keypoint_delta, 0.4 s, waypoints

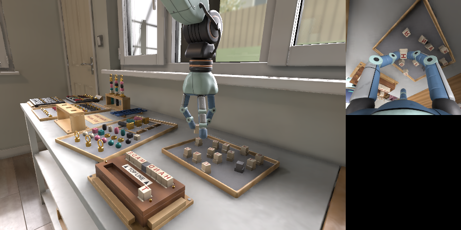R 75 156 495, 2 100 3, 85 0 -53, 80, tips 0 -16 147, 14 8 147, -97 56 127. Base. Camera 1003, 1 25 97, 100 -2 0

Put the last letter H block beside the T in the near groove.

R429491366486497445485503525t500503499i497496498m500500499 B500500500
